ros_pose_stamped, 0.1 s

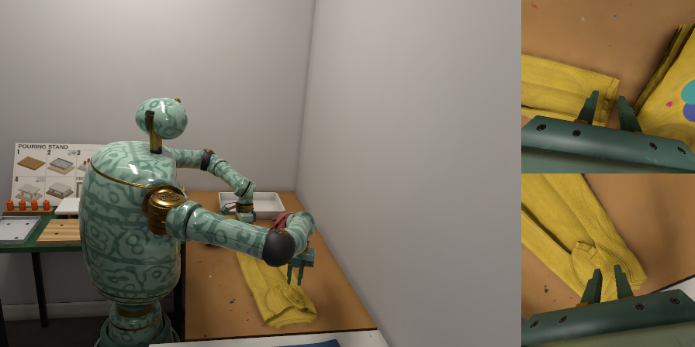R 492 -236 79, 0 0 -100, 87 -50 0, 23. L 424 80 72, -2 -12 -99, 13 99 -12, 34. Base. Camera -102 -1266 878, 37 86 -34, 93 -37 7
right_pose: {position: {x: 0.4925, y: -0.2360, z: 0.0794}, orientation: {x: -0.866, y: -0.501, z: 0.001, w: 0.001}}
right_gripper: {position: 0.0227}
left_pose: {position: {x: 0.4245, y: 0.0796, z: 0.0717}, orientation: {x: -0.063, y: -0.996, z: 0.058, w: 0.006}}
left_gripper: {position: 0.0345}
base: {forward: 0.0000, left: 0.0000, turn_left: 0.000}

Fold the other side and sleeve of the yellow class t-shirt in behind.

right_pose: {position: {x: 0.5046, y: -0.2135, z: 0.0801}, orientation: {x: -0.894, y: -0.449, z: -0.002, w: -0.001}}
